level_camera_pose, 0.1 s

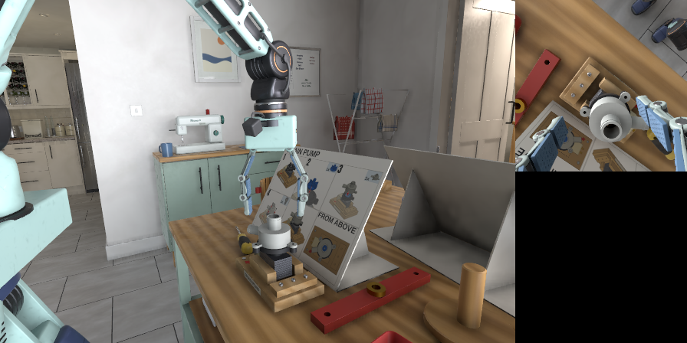R 25 188 557, 0 100 0, -98 0 18, 95. Base. Camera 374, -1 20 98, 100 4 0
R506547389500600500402500518095 B500500500

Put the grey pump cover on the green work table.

R506547392500600500420500560095
